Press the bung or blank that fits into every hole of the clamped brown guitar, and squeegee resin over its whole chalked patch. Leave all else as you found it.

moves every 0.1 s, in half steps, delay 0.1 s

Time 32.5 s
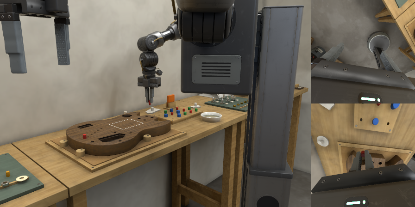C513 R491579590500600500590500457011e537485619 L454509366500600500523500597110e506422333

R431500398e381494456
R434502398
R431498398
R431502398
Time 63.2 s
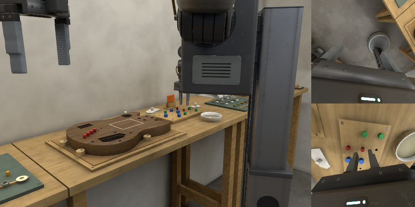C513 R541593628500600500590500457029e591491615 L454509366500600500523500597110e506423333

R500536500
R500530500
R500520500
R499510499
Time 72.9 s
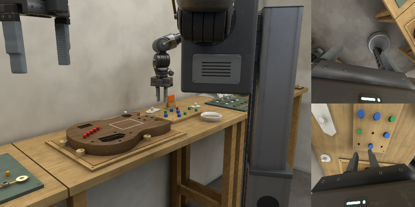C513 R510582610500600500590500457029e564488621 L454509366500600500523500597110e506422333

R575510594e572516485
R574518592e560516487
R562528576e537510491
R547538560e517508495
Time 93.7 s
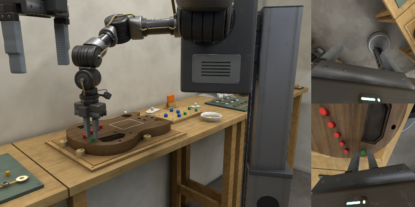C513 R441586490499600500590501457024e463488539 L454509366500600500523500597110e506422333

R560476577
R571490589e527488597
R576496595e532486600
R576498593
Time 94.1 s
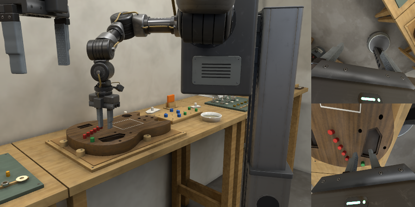C513 R453582505499600500590501457032e467485554 L454509366500600500523500597110e507423333

R578500591
R578502591
R576500593
R576500593
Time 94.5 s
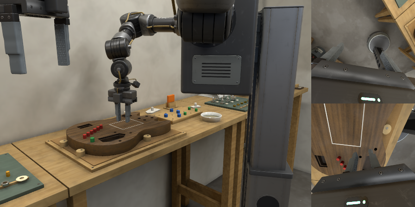C513 R468582523499600500590501457032e475484574 L454509366500600500523500597110e506422333

R578500594e569496591
R576500593e577498587
R576500593e588500588
R577500590e599502588 Le500500500
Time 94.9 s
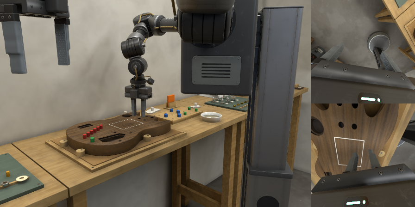C513 R483582541499600500590501457032e489483592 L454509366500600500523500597110e507423333

R576500593e615504588
R578500594e627506583
R578504594e637504574
R578500594e649504566
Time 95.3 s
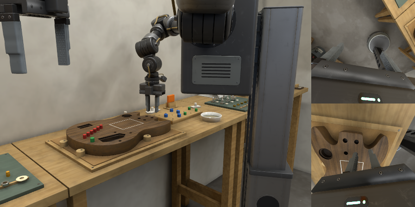C513 R498582559499600500590501457032e511485609 L454509366500600500523500597110e507423333

R576500593
R577498590
R576500593
R576500593
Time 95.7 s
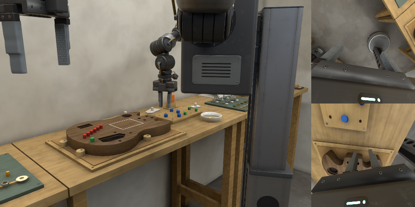C513 R513582577499600500590501457032e543486620 L454509366500600500523500597110e506423333

R575502591
R575504591
R576510593e635516472
R574518590e608504468
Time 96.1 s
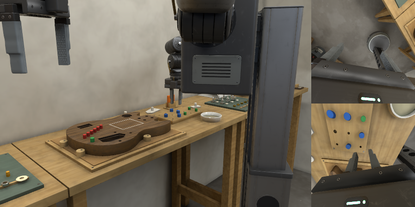C513 R528582595499600500590501457032e576490619 L454509366500600500523500597110e506423333

R565530576e571494475
R547538560
R526540536
R512536516
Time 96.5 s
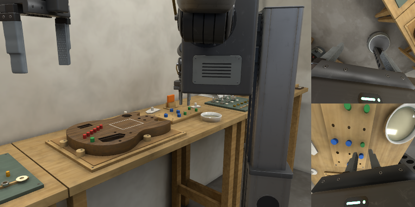C513 R540588609499600500590500457032e593490615 L455509366500600500523500597110e507423333

R503522503
hold
hold
hold
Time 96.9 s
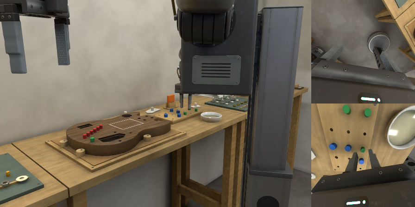C513 R541592610499600500590501457032e593490615 L454509366500600500523500597110e507423333

R499514499
R496526498500500497500
R496536498
R497536500
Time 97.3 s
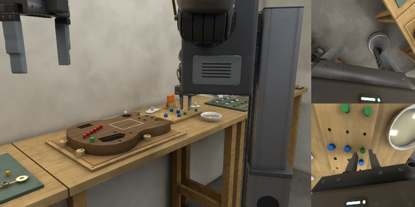C513 R540595610500600500590500457032e591491615 L455509366500600500523500597110e507423333

R500530500
R500520500
hold
R500502500
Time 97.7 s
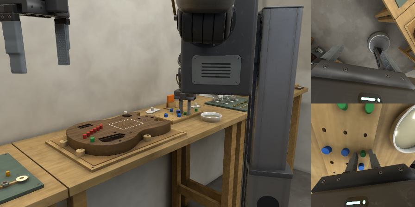C513 R540601610501600500590499457032e586491617 L454509366500600500523500597110e507423333

hold
R500500500500498500475
hold
hold
hold
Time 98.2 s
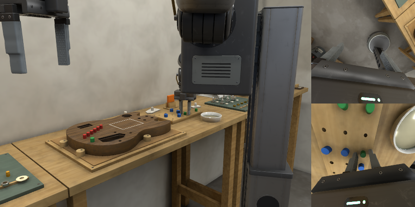C513 R540601610501600500591499458031e586491617 L454509366500600500523500597110e507423333

hold
hold
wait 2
R500482500
R499462499
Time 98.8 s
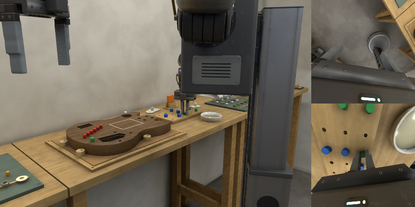C513 R540601610501600500591500458014e586491617 L454509366500600500523500597110e507423333

R498438494500502503500
R492426485
R477422462500500500500
R457428434
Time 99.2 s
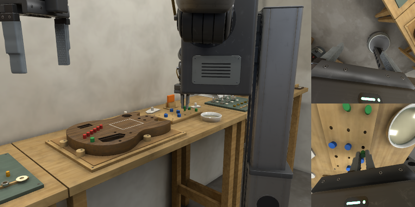C513 R540590609499600500590501457014e592490615 L454509366500600500523500597110e506423333

R439450415
R426470408
R418486410
R411494411
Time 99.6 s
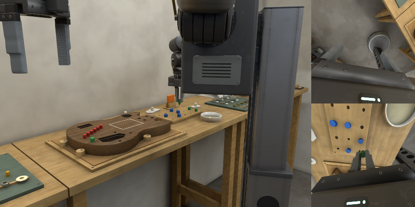C513 R529580595500600501591501457014e580489619 L454509366500600500523500597110e507423333

R411498411
R414500408e325500492
R420500400e316482476
R427500399e321474458 Le501500499
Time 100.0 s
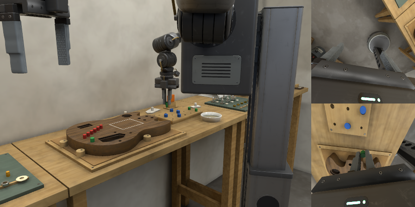C513 R512579577500600500591500458014e547491621 L454509366500600500523500597110e507423333

R433500397e326480443
R434500393e332476424 Le500502500
R440498390e345478412
R445498389e359484401
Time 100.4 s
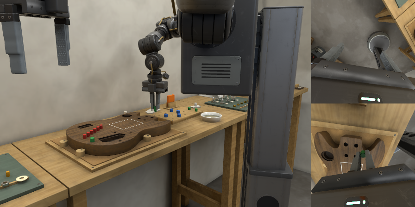C513 R498579557500600500591500458014e512486610 L454509366500600500523500597110e507423333

R452500385e372494391
R458500383
R463498380
R463500380
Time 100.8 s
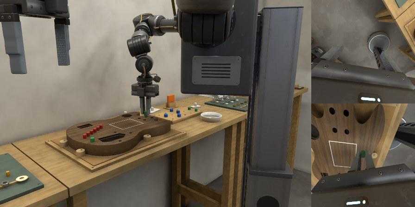C513 R488579535500600501591500458014e486484589 L454509366500600500523500597110e507423333

R456500384
R446500390499502501500
R440500396
R441500403e466500404
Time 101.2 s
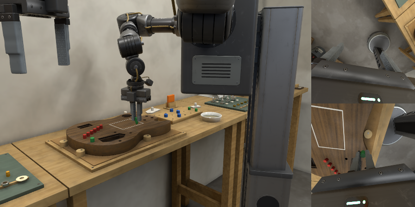C513 R481579514500600501591500458014e471485566 L454509366500600500523500597110e506423333

R449500415e472496420
R456502429e482500431
R472506453e489506457
R483514472e493510471
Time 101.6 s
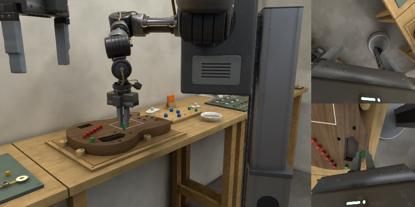C513 R469579494500600500590500457014e465484549 L454509366500600500523500597110e506422333

R494508490e498506489
hold
hold
hold
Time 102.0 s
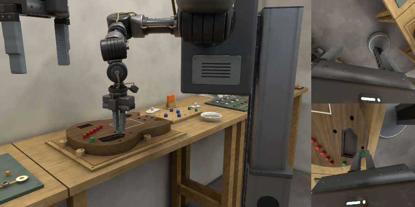C513 R467581491500600500590500457014e464486545 L454509366500600500523500597110e506423333

R500500500
R499508501
R497524500500498497500
R497534500
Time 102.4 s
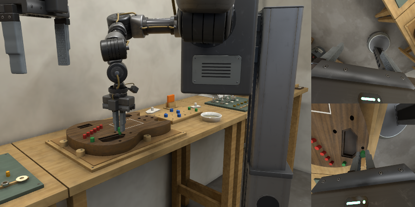C513 R467582491500600500590500457014e464486545 L454509366500600500523500597110e506423333

R499534501
R500528503
R501526501
R500522500
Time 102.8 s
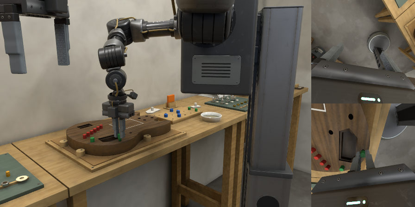C513 R466588491501600500591499458014e464492545 L454509366500600500523500597110e506423333

R500524500
R500530500
R500532500
R500534500
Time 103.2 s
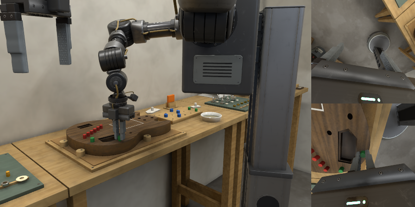C513 R467590491500600500591500458014e465493545 L455509366500600500523500597110e506423333

hold
hold
hold
hold
R500510500
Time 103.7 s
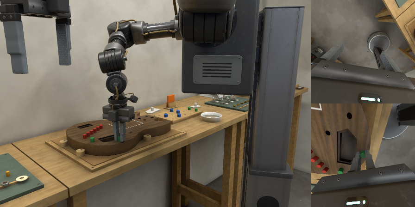C513 R466591491500600500591500458014e465495545 L455509366500600500523500597110e506423333

R500500500
R500498500
R500498500500500500510
hold
